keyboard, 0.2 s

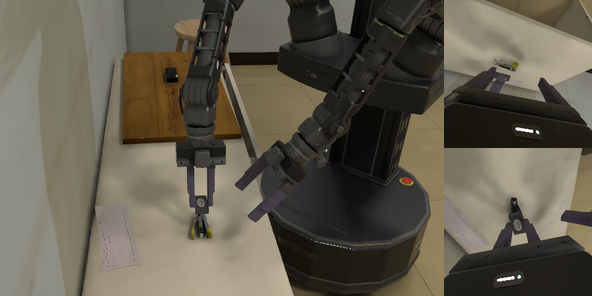R -22 731 971, 3 98 -21, 99 0 15, 31. L 86 704 944, -65 74 -14, 22 0 -98, 110. Camera 1259, 2 52 86, 100 -4 0

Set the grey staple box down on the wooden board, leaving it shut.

R> a4 w20 x3
